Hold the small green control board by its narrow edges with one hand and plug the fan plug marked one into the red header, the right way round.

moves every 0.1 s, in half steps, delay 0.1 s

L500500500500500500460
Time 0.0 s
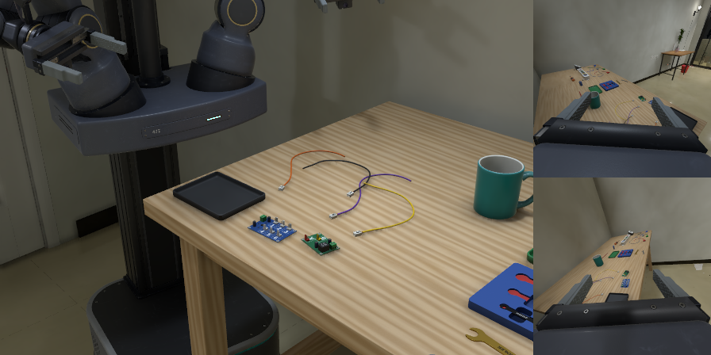C527 R427582520588517456453517413110e377501579 L544574589511516402401511490110e492500644

L500510490503504500460
L499524474507512498460
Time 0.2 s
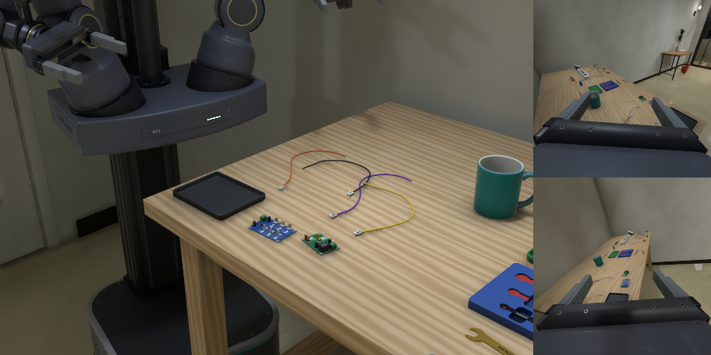C527 R427582520588517456453517413110e377501579 L544575588509518402401511493110e493501644

L499542457512520497500
L500554443518524496460
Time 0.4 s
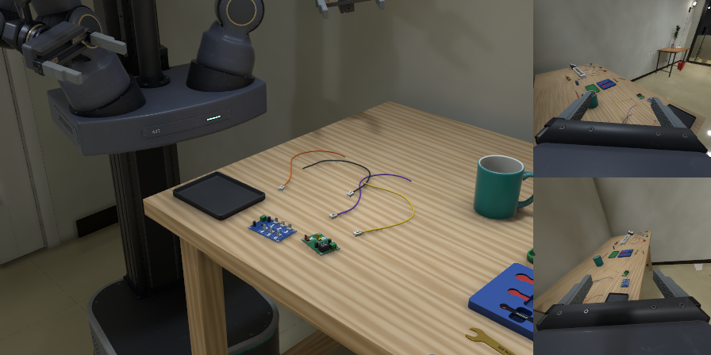C527 R427582520588517456453517413110e377501579 L544580583502523403401513501086e498502645

L499562434521528496460
L498564436521528496460
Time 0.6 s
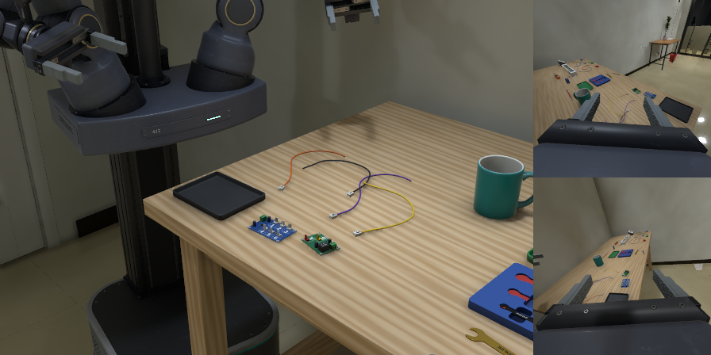C527 R427582520588518456453517413110e377501579 L544585577494528404401514510064e506504646

L499564437521528496460
L499564437521528496472
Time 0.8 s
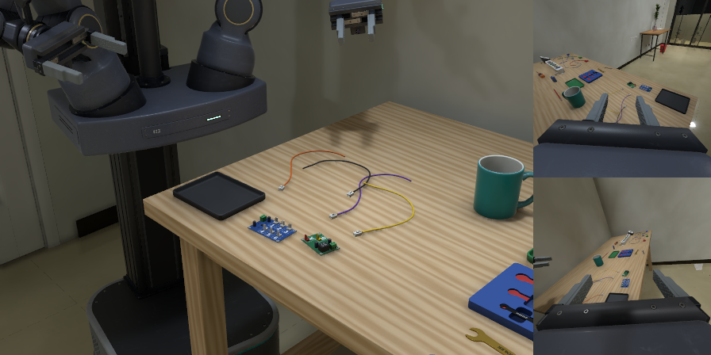C527 R427582520588518456453517413110e377501579 L544592571485535408403515521035e514507645

L499564437521528496500
L501566436521528496500
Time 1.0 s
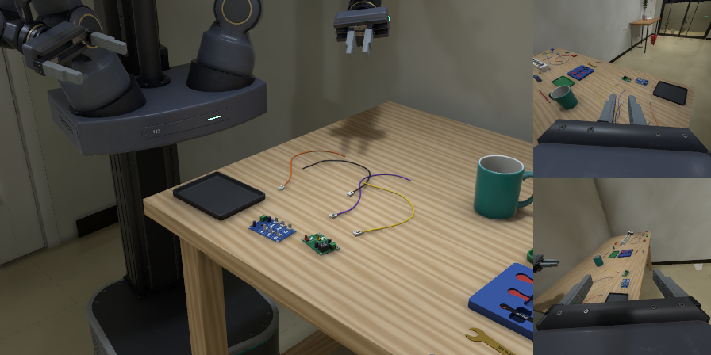C527 R427582520588518456453517413110e377501579 L543599564476542412406514532022e523510643

L502564437519528494500
L500560440519528494500
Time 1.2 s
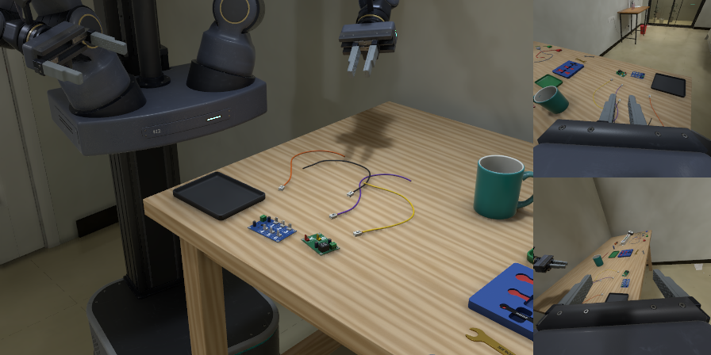C527 R428582520588518456453517413110e377501579 L544606557468548419411513543022e531515639

L500562440521528496500
L501564438521528496500
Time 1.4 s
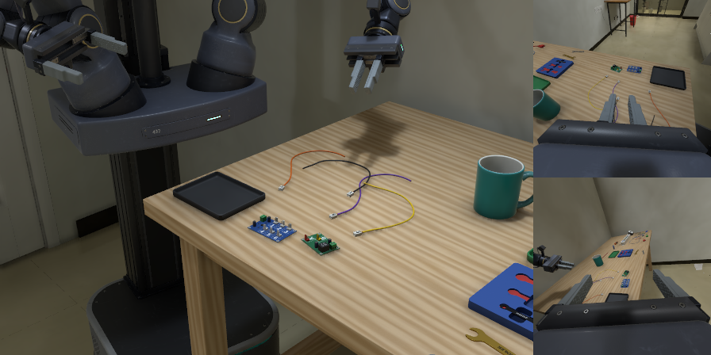C527 R427582520588518456453517413110e377501579 L544613550461555426416511553022e537520633

L503562440521528496500
L501562441519528494500
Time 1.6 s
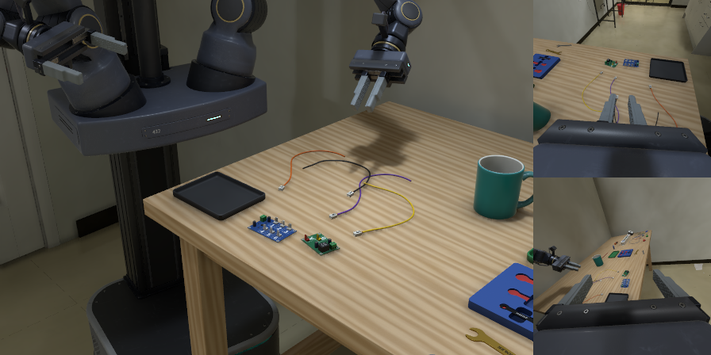C527 R428582520588518456453517413110e377501579 L544621542453562437424507564022e542525625

L500560443519528494500
L501554448518526496500
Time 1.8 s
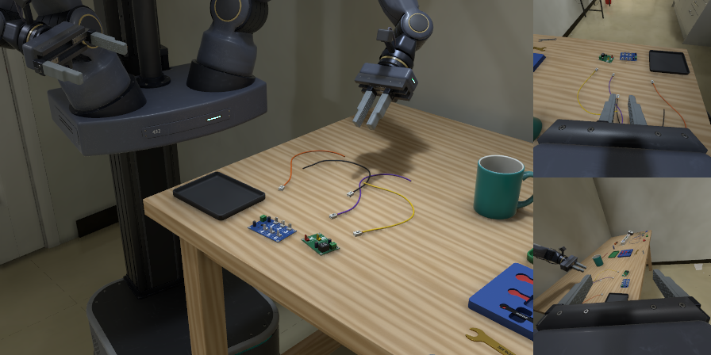C527 R428582520588518456453517413110e377501579 L544628536448567447431504572022e546530615

L501542461514520495500
L502532471510514497500
